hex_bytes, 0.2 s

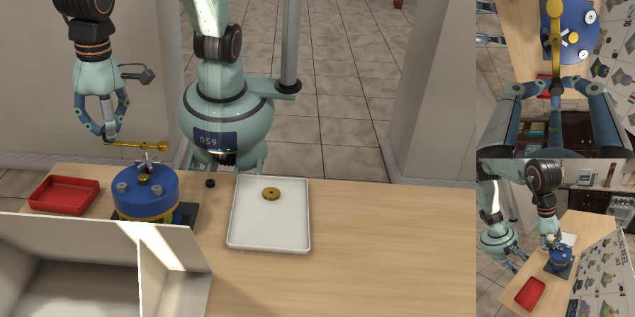R -249 437 730, -1 100 0, -58 0 -82, 20, tips 0 -17 146, 16 9 146, -16 9 145. Base. Camera 661, 0 57 82, 100 0 0

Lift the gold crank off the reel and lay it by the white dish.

8937367388037FCA3AF7C80081A7F47F37F27F38197F27F3800800800
